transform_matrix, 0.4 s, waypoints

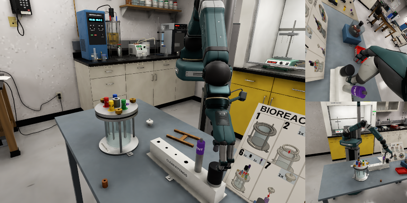R 50 665 153, 0 -12 -99, 0 99 -12, 56, tips 15 11 124, 24 82 125, 6 83 125. Base. Camera 206 1105 478, 7 -93 -35, -100 -8 1
matrix: -1.000 0.000 0.004 0.050 -0.001 0.993 -0.120 0.665 -0.004 -0.120 -0.993 0.153; gripper: 0.056; thumb: 0.015 0.011 0.124; index: 0.024 0.082 0.125; middle: 0.006 0.083 0.125
base: 0.000 0.000 0.000

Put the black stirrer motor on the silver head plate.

matrix: -1.000 0.001 0.004 0.051 0.000 0.993 -0.118 0.666 -0.004 -0.118 -0.993 0.147
